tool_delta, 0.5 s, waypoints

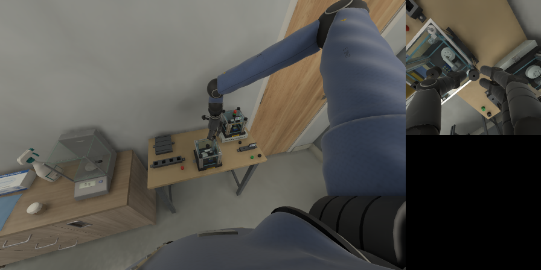R 74 690 606, 3 100 6, 51 -6 86, 28, tips 0 -26 176, 15 24 178, -15 25 178. Base. Head -14 48. Camera 858, 0 75 67, 100 0 0

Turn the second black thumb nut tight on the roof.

R500499500501500497488t500509500i500491500m500492500 B500500500 E500500
